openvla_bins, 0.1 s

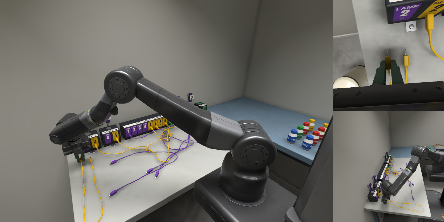R -430 240 831, -9 83 56, 87 -21 44, 11. Base. Camera 585, -2 -91 -40

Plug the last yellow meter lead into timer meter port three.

133 112 125 128 128 128 0 128 128 128
